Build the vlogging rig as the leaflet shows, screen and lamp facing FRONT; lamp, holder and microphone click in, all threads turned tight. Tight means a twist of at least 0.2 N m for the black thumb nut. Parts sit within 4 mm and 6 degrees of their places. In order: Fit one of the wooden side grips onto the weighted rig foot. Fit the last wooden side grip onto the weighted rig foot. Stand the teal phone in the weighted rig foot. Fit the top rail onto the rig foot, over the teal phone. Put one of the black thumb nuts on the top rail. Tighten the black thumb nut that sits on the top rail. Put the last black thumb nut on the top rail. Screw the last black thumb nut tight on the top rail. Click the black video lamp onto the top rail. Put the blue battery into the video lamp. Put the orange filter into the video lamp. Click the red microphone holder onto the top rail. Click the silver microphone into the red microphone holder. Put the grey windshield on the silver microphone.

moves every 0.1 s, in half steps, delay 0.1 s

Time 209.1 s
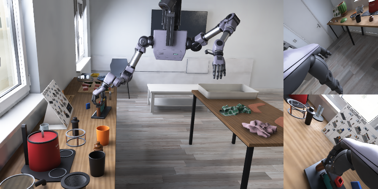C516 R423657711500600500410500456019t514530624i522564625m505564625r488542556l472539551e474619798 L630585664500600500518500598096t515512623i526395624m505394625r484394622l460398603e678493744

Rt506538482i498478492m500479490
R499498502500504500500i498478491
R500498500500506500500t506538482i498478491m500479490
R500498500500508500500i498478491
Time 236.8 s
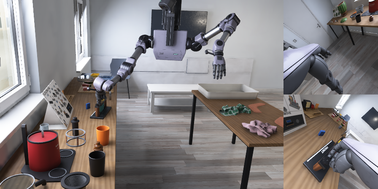C516 R423657711501600501490499599000t508545620i522562625m505553624r488542556l472540551e476591746 L631585664500600500518500598096t515512623i526395624m505394625r484394622l460398603e678493744

Ri498477491m500484491
Rt512531483
Rt512530483
R489496494497496501500t510520490i499484494m500491494r500500502l500499502
R489496494497494501500t507498500i500497498m500506499r500498506l501498505
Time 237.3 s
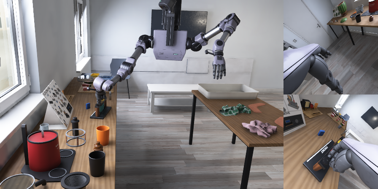C516 R423657711500600500490500599000t508545621i522562626m505553624r488542556l472540551e476591746 L631585664500600500518500598096t515512623i526395624m505394625r484394622l460398603e678493744

R489498494497492501500t507481503i501506500m500516501r500498507l501498507
R490496497497484501500t508478504i501507500m500516502l500499505
R491492495497454501500t507477504i501507500r500499505l500500504
R496494500500424500500t506487501i500504499l500500502
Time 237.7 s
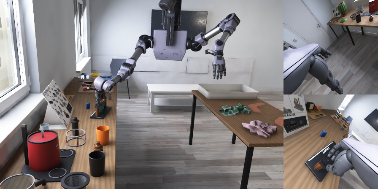C516 R421656710500600499481501598026t514527624i522569626m505568625r489540563l473538558e476594748 L630585664500600500518500598096t515512623i526395624m505394625r484394622l460398603e678493744

R504500502501406498500t501498500i500501500m500501500
R502500501500402500500t500503500i500499500
R500500500500398500500
R502502501500398500500
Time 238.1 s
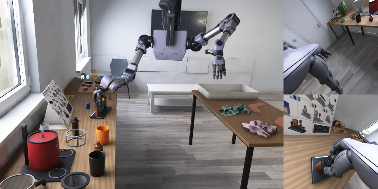C516 R422656710501600500419501558033t515523625i523571625m505570625r489540566l473538559e481613767 L630585664500600500518500598096t515512623i526395624m505394625r484394622l460398603e678493744

R500500500500400500500
R500500500498400499500
R500504500498402499500
R502508501498406499500
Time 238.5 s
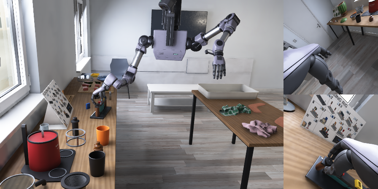C516 R421656710501600501400501491032t515523625i523570625m505570625r489540566l473538559e478619787 L630585664500600500518500598096t515512623i526395624m505394625r484394622l460398603e678493744

R502508501498436499500
R500502500498474499500
hold
hold
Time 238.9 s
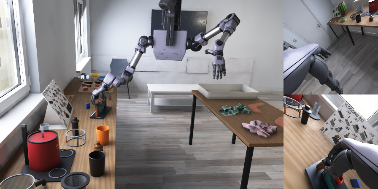C516 R422657710501600501407501462032t515523625i523570625m505570625r489540566l473538559e474619795 L630585664500600500518500598096t515512623i526395624m505394625r484394622l460398603e678493744

R496500500500502500500t500502500i500499500
R494500499t500506500i500496500
R494500499500504500500i500496500
R498500499500506500500t500506500i500495500
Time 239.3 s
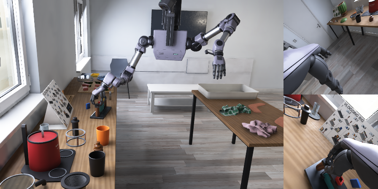C516 R421657710501600501407501463027t515527625i522568625m505570625r489540566l473538559e474619795 L630585664500600500518500598096t515512623i526395624m505394625r484394622l460398603e678493744

R500500500500508500500t500505500i500495500
R500500500500512500500t500500499i500495500
R500500500500528500500t501512496i500494498m500494498r500500499l500500499
R500500500500544500500t503526490i499488496m500487496r500500497l500500497
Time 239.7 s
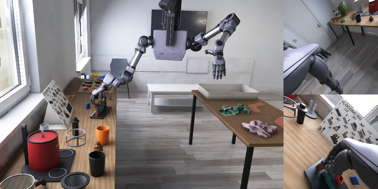C516 R421657710501600500403501475022t515529624i522565626m505569625r489540566l473538559e476619792 L630585664500600500518500598096t515512623i526395624m505394625r484394622l460398603e678493744

R500500500500552500500t504537483i499483493m500483493
R499500502500552500500t504527489i499486495m500489496r500500497
R499500502502552501500t506529487i499485494m500487495r500500497l500500498
R500500504502554501500t509533485i499483494m500485494l500500498
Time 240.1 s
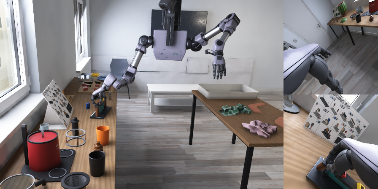C516 R421657709501600499400501506017t511533623i522563625m505567624r489540563l473538557e479619784 L631585664500600500518500598096t515512623i526395624m505394625r484394622l460398603e678493744

R500500504502554501500t510536482i499482493m500482492r500500497l500500498
R499500506503550499500t512535482r500501497l500500498
R500500509503534499500l500501498
Rt515535482m500481491r500501498l500501498
